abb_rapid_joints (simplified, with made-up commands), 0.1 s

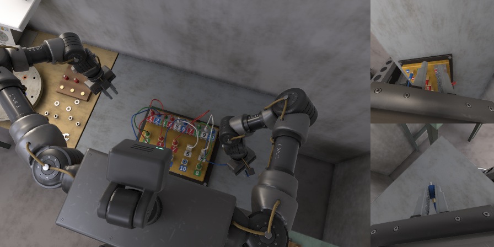R joints 81 8 -137 115 -69 -5 138, 287 -258 79, -26 -43 -86, -85 53 0, 13. L joints 99 61 -123 109 -58 13 21, 414 380 197, -13 -28 -95, 91 -42 0, 21. Torso joints 894. Base. Camera 83 -101 1238, 27 13 -95, 31 -95 -4
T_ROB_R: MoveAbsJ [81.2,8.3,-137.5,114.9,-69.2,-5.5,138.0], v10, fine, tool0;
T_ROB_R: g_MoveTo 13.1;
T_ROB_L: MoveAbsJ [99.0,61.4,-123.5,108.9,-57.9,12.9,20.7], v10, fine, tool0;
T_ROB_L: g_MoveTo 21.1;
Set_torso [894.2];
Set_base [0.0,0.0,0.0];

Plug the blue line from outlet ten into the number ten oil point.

T_ROB_R: MoveAbsJ [82.3,14.3,-134.6,122.6,-68.3,-15.4,136.0], v400, fine, tool0;
T_ROB_R: g_MoveTo 0.0;
T_ROB_L: MoveAbsJ [98.8,61.4,-123.5,108.8,-57.8,12.8,20.7], v10, fine, tool0;
Set_torso [895.3];
